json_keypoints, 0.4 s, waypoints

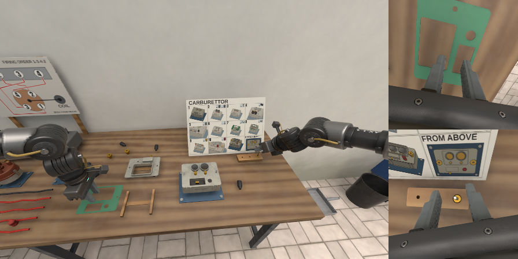R 687 -263 929, 53 24 -81, 42 -91 0, 38. L 371 438 906, 0 0 -100, -98 -20 0, 25. Base. Camera 135 10 1475, 77 9 -63, 12 -99 0
{"right": {"points": [623.1, -292.2, 1026.8, 674.3, -236.5, 929.2, 698.8, -289.3, 929.2]}, "left": {"points": [371.2, 438.2, 1026.1, 348.9, 433.5, 906.1, 392.7, 442.6, 906.0]}, "base": [0.0, 0.0, 0.000]}

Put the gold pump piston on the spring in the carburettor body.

{"right": {"points": [622.6, -292.0, 999.2, 673.8, -236.1, 901.7, 698.3, -288.9, 901.7]}, "left": {"points": [371.0, 438.3, 1026.1, 348.7, 433.6, 906.1, 392.5, 442.7, 906.0]}}
